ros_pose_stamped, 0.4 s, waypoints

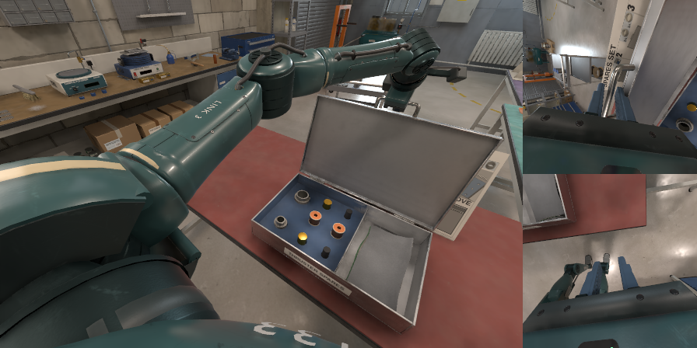R 314 -223 237, 17 3 -98, 18 -98 0, 30. L 769 171 392, 72 7 -69, -68 -5 -73, 20. Base. Head 43 40. Camera 91 58 618, 56 52 -64, 68 -73 0
right_pose: {position: {x: 0.3145, y: -0.2229, z: 0.2369}, orientation: {x: -0.992, y: -0.090, z: -0.088, w: 0.008}}
right_gripper: {position: 0.0303}
left_pose: {position: {x: 0.7688, y: 0.1712, z: 0.3924}, orientation: {x: -0.674, y: 0.623, z: -0.265, w: 0.295}}
left_gripper: {position: 0.0202}
base: {forward: 0.0000, left: 0.0000, turn_left: 0.000}
head: {pan: 0.751, tilt: 0.699}

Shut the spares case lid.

left_pose: {position: {x: 0.7728, y: 0.1713, z: 0.3889}, orientation: {x: -0.674, y: 0.623, z: -0.265, w: 0.295}}
left_gripper: {position: 0.0172}
base: {forward: 0.0002, left: 0.0001, turn_left: 0.000}
head: {pan: 0.750, tilt: 0.699}
